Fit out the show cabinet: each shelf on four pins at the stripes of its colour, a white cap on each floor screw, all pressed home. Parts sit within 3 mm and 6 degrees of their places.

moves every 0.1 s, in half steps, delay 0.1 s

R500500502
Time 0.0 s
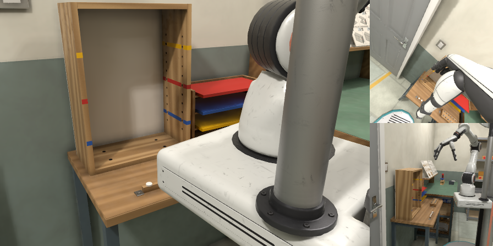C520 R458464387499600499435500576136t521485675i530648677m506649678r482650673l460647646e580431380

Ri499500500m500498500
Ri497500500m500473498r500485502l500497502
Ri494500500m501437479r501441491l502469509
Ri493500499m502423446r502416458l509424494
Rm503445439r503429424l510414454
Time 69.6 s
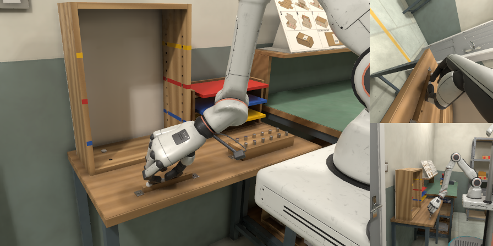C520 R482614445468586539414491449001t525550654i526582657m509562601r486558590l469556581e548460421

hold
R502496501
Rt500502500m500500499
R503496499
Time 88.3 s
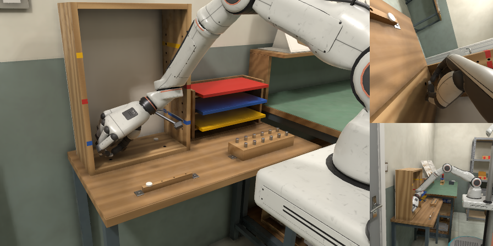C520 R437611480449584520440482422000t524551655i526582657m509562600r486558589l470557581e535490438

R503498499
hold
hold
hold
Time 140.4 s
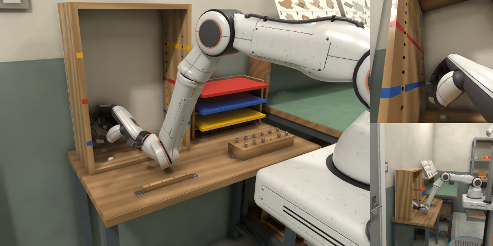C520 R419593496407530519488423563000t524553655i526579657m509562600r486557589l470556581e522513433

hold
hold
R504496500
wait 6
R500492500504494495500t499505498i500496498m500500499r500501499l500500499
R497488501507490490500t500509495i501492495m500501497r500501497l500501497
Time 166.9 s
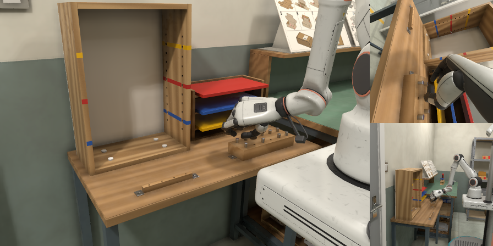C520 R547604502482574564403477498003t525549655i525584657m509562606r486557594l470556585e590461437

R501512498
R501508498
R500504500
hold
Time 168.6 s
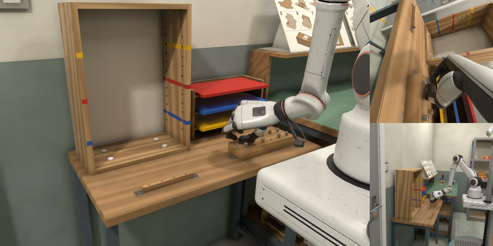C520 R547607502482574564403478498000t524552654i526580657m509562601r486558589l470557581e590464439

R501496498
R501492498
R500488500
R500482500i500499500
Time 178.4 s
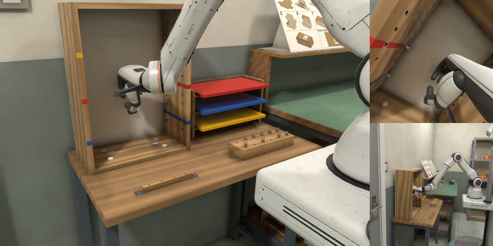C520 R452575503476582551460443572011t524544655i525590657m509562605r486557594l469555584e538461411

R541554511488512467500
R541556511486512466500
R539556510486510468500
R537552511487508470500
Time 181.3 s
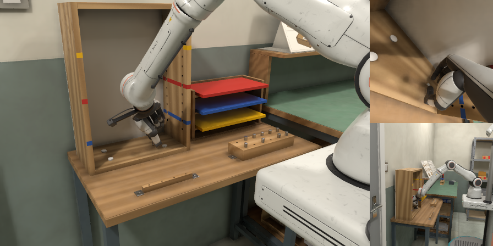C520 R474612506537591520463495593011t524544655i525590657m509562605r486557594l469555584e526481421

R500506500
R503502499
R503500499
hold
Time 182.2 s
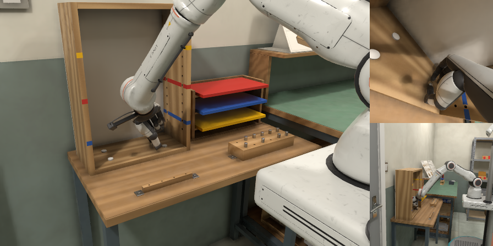C520 R474614506537591520463495593007t524546655i525587657m509562605r486557594l469555584e525483421

Rt500503500i500495500
Ri500495500
Rt500503500i500494500
Rt500504500i501494500
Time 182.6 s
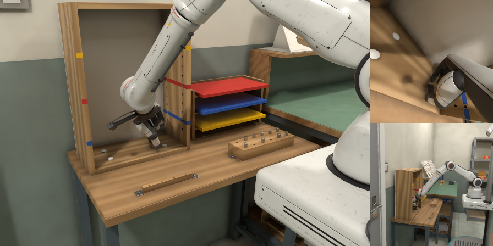C520 R474614506537591520463495593001t524549655i526581657m509561605r486557594l469555584e525483421

Rt500504500i501494500
Rt500500499i500498499
Rt500502498i500497497m500500499r500500499l501500499
Rt501504497i501495496m500500496r500500496l501501496
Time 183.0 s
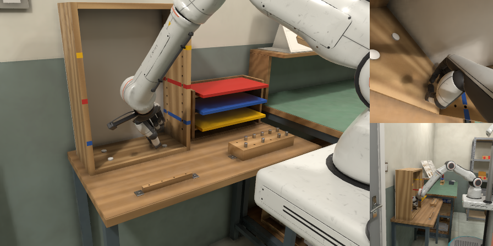C520 R474614506537591520463495593000t524550655i526578658m509561605r486557594l469555584e525482421

Rt501505498m500499495
Rt501506498i501494498m500500495r500500496l501501496
Rm500500495r500500496l501501497
Rm500500495r500500496l501501497
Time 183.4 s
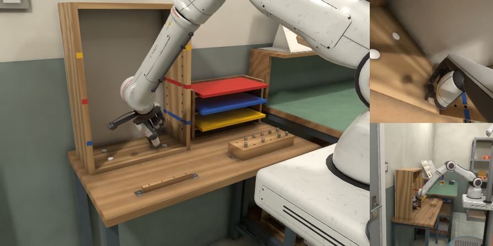C520 R474614506537591520463495593000t524550655i526577657m509561600r486557589l470557580e525482421

Ri501495497m500500496r500501496l500501497
Rm500500496r500501496l500501497
Rm500500496r500501496l500501497
Rm500500496r500501496l500501497
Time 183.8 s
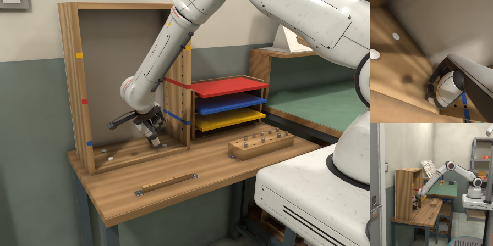C520 R474614506537591520463495593000t524550655i526577657m509561594r486558584l470558576e525482421

hold
Rm500502498r499502498l500501498
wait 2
R503496499t501507497i501493497m500501499r500502499
R503492499i501493496
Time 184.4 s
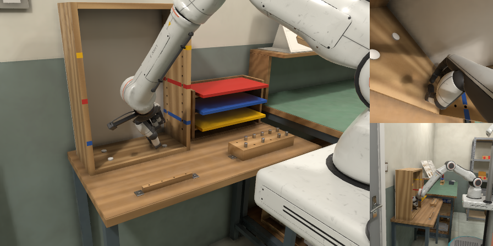C520 R474614506537591520463495593000t524550655i526577657m509563590r486560580l469560573e525482421

R503486499t501508496
R503480499
R503472499503498499500
R503466499504494500500
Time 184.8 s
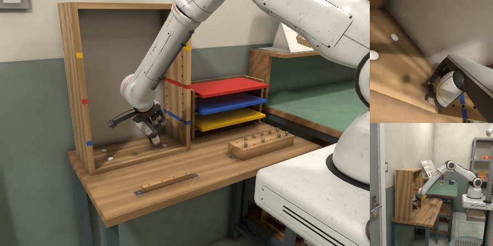C520 R474612506537591520463495593000t524550655i526577657m509564589r486561580l469560572e526481421

R508472492506486501500
R514482487509478499500
R520492478510472498500
R526498474508470497500
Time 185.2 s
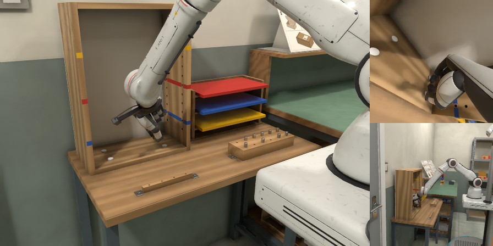C520 R475607505535589528453490588000t524550655i526577657m509564589r486561580l469560572e529475418

R532502470505472498500
R535504469503472499500
R538506468503472497500
R538506468502472496500
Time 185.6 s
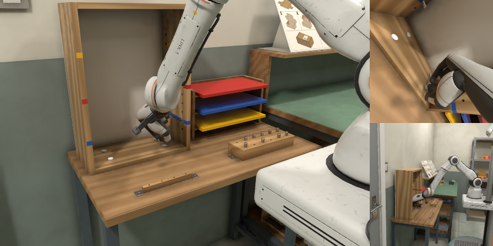C520 R481607500529587541435487575000t524550655i526577657m509564589r486561580l469560572e533468416

R539508469499472497500
R543506471498472499500
R545506471498472499500
R546506474496472498500
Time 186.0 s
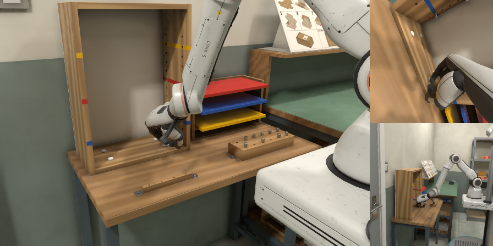C520 R488608494522585547420488559000t524550655i526577657m509564589r486561580l469560572e539463417

R546506478496472498500
R546504483496474498500
R548502486496474498500
R548502490494474499500
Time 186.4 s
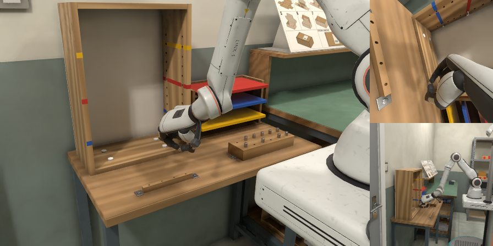C520 R498610488513586550409490541000t524550655i526577657m509564589r486561580l469560572e547460419

R549502493494474499500
R549502497494474499500
R546502498494474499500
R546500500496474500500
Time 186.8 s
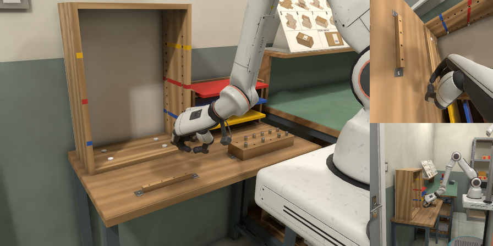C520 R507611486504587549403492522000t524550655i526577657m509564589r486561580l469560572e556458424

R544502499496474498500
R541504500494474498500
R534504502494474498500
R527506503494476499500
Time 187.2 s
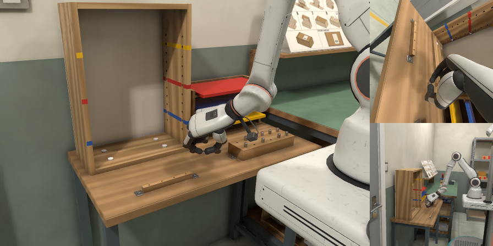C520 R516612485496589546400494502000t524550655i526577657m509564589r486561580l469560572e565458428

R518508503494480499500
R511508505496484498500
R506508502496490498500
R502508501
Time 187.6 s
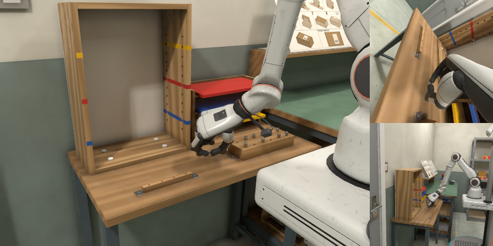C520 R520614485490590542401495486000t524550655i526577657m509564589r486561580l469560572e570460432

R501506498
R501504498
hold
hold
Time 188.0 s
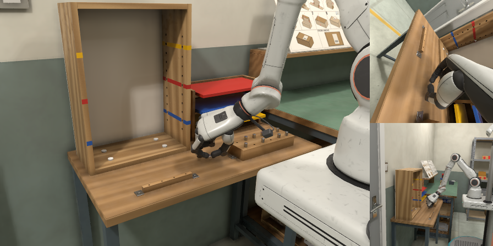C520 R520616485489591541401495485000t524550655i526577657m509564589r486561580l469560572e570461434

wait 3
R500498500
R498498499
hold
hold
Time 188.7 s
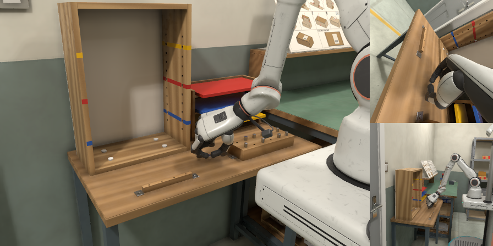C520 R520616485489591541401495485000t524550655i526577657m509564589r486561580l469560572e569461434

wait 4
R503500499502500501500
R503502499
R501504498
R501504498
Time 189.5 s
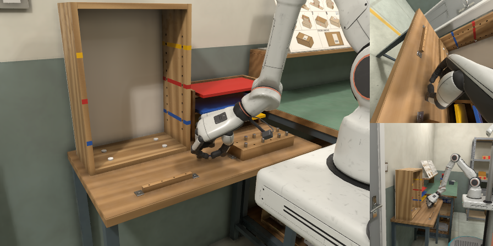C520 R520616485489590541401495485000t524550655i526577657m509564589r486561580l469560572e569461434

R501504498
R501504498
R501504498
R503504499
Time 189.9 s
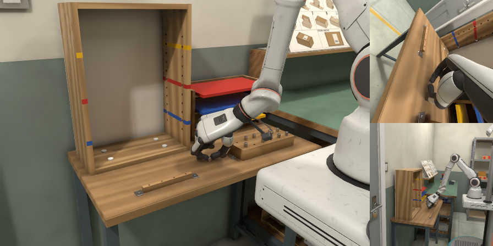C520 R520617485489590541401495485000t524550655i526577657m509564589r486561580l469560572e569462435

R502504501
R500504500
R501504498
R501498498
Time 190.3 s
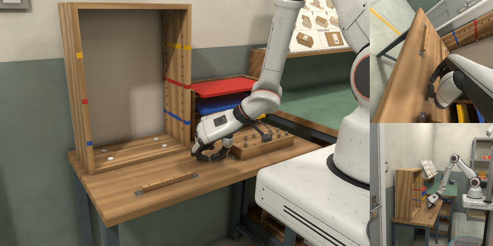C520 R520618485489590541401495485000t524550655i526577657m509564589r486561580l469560572e569463436

hold
hold
hold
hold
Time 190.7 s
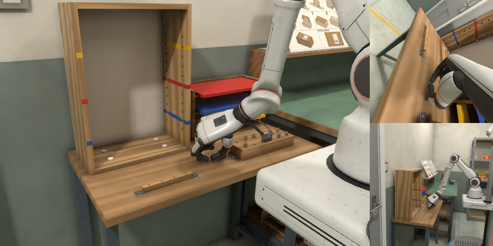C520 R520618485489590541401495485000t524550655i526577657m509564589r486561580l469560572e569463436

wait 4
R501500498
R501502498
R501498498
hold
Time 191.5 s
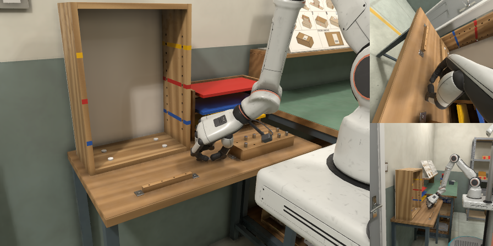C520 R520618485489590541401495485000t524550654i526577657m509564589r486561580l469560572e569463436

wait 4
R503498499
hold
hold
hold
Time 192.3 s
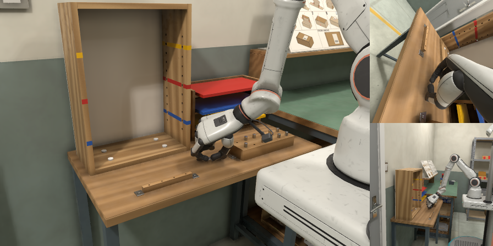C520 R520618485489590541401495485000t524550655i526577657m509564589r486561580l469560572e569463436

Rt501504498i501496498
Rt500500499i500499500
R501498498t500499500i500501500
Rt500498500i500502500
Rt500497500i500503500
Rt500497500i499504500
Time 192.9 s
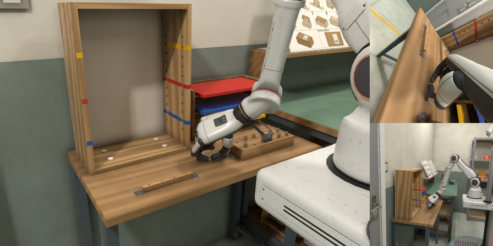C520 R520618485489590541401495485000t524549654i526578657m509564589r486561580l469560572e569463436

Rt500495500i499509499m500499506r500497504l501497503
Rt500497500m500499508r500496505l500498504
Rt500499500m500499508r500497510l501497508
Ri500501500m499500508l500500505
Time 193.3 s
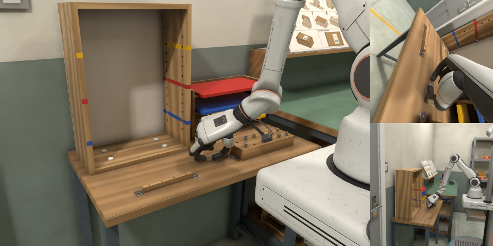C520 R520618485489590541401495485007t524545654i525585657m509563592r486559582l469558574e569463436

Rm499499508r500499505l501499503
Rm500498505r500500503l500500502
Rm500500503r500500503l500500502
Rm500501502l500500502
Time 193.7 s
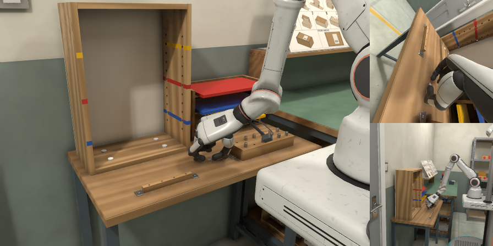C520 R520618485489590541401495485008t524545654i525588656m509561604r486557591l469556580e569463436

R501496498m500501502r500500502l501500502
R501492498l501500502
R501488498l501500502
R502484501l500499502
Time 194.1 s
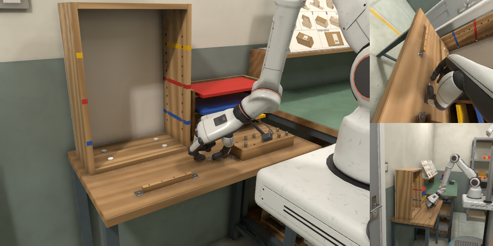C520 R520617485489590541401495485008t524545654i525588656m509562605r486557594l470556583e569462435

R502482501497502501500l500499501
R501480498497506503500
R500484500498514506500
R500490500496524509500
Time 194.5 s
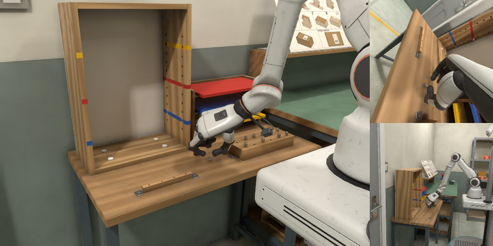C520 R520614485489591540401494487008t524545654i525588656m509562605r486557594l469555585e570460433

R498496499493530512500
R497496501493532512500
R497496503493532512500
R497494503494534513500
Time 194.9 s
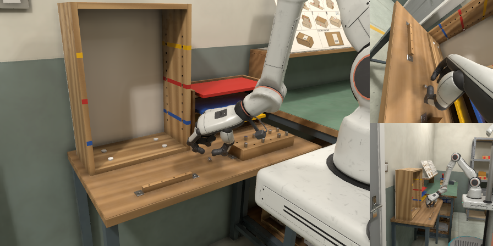C520 R519613486490592537402485512008t524545654i525588656m509562605r486557594l469555585e569460432

R496496500494534513500
R495496502494532513500
R497496503494532513500
R497496503495534511500
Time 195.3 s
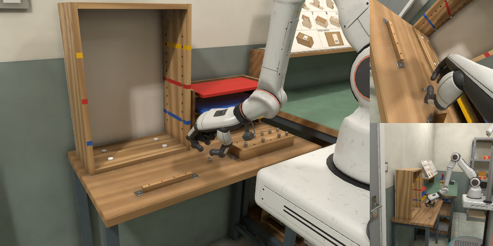C520 R518612486490593535410476537008t524545654i525588656m509562605r486557594l469555585e567460431

R497496503495534511500
R495496502496534514500
R497496501496534514500
R497496501495534511500
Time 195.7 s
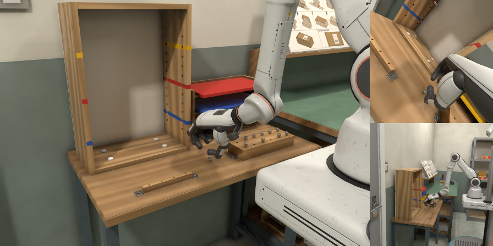C520 R517612487489594533423471557008t524545654i525588656m509562605r486557594l469555585e562460430

R497498501495534511500
R497498501497534512500
R498498499497534512500
R498496499497534512500
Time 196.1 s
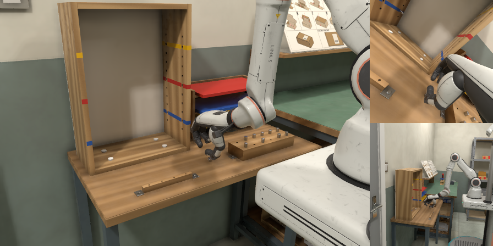C520 R517611488489594532447467578008t524545654i525588656m509562605r486557594l469555585e557461428

R499496497499534513500
R499498497499532513500
R501498498499532513500
R501498498498534514500
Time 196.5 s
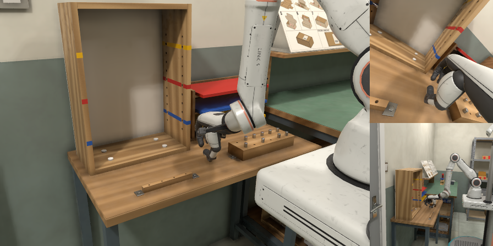C520 R516611487487593533472464589008t524545654i525588656m509562605r486557594l469555585e550462425

R500498496498534514500
R501498494499534513500
R502498494499534513500
R503500493501534513500
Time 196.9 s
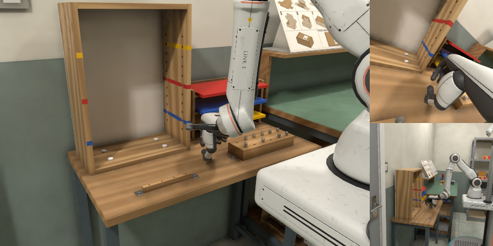C520 R517611486485592535500464593008t524545654i525588656m509562605r486557594l469555585e544463421

R503500493501534513500
R501498492501534513500
R502498490500534515500
R504500491500532515500
